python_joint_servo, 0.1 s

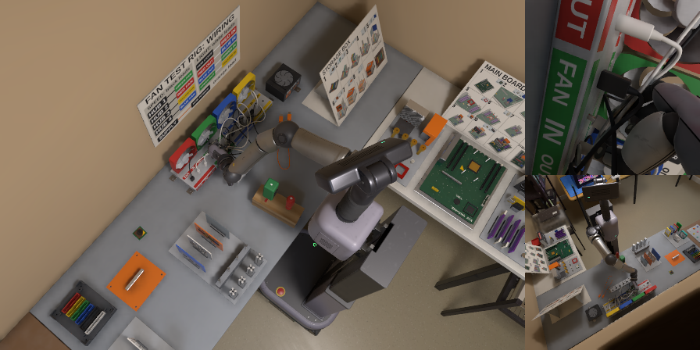R joints 89 -1 34 71 -142 -72 75, 605 -83 849, 31 -78 -55, 95 32 8, 0, tips 13 30 90, 16 47 92, 5 38 53, -8 36 46. Torso joints 830. Base. Camera 73 456 2443, 19 -31 -93, -79 -61 5
arm.servo_j([1.548, -0.023, 0.597, 1.244, -2.486, -1.255, 1.314])
arm.gripper.move(0.000)
arm.move_thumb(0.013, 0.030, 0.090)
arm.move_index(0.016, 0.047, 0.092)
arm.move_middle(0.005, 0.038, 0.053)
arm.move_ring(-0.008, 0.036, 0.046)
torso.move(0.830)
base.move(0.000, 0.000, 0.000)

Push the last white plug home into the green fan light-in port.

arm.servo_j([1.541, -0.035, 0.596, 1.239, -2.490, -1.270, 1.323])
arm.move_thumb(0.021, 0.060, 0.062)
arm.move_index(0.024, 0.019, 0.062)
